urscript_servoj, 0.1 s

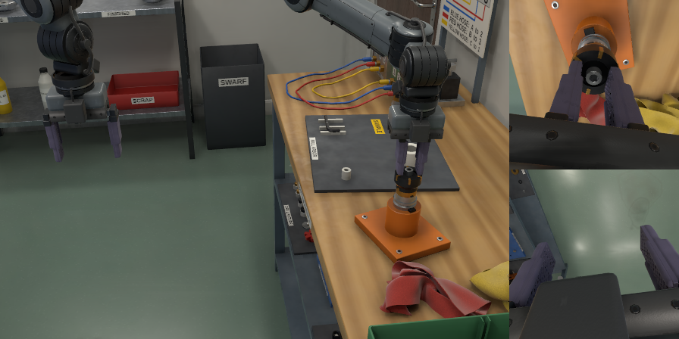R joints 77 12 -98 68 -75 -8 146, 530 -64 253, 0 0 -100, 0 -100 0, 94. L joints 33 23 25 44 -35 -82 -6, 538 542 171, 0 -1 -100, 14 99 0, 27. Torso joints 713. Base. Camera 1476 160 764, -85 7 -52, 10 99 -3
servoj([1.3386, 0.2051, -1.7047, 1.1794, -1.3171, -0.1410, 2.5425]) # right
rq_move(0) # right
servoj([0.5742, 0.4031, 0.4284, 0.7712, -0.6116, -1.4327, -0.1048]) # left
rq_move(182) # left
set_torso([0.713])
set_base([0.000, 0.000, 0.0000])

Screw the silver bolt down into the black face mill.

servoj([1.3383, 0.2056, -1.7047, 1.1802, -1.3168, -0.1413, 2.5428]) # right
servoj([0.5530, 0.3561, 0.4499, 0.8328, -0.3955, -1.4725, 0.1557]) # left
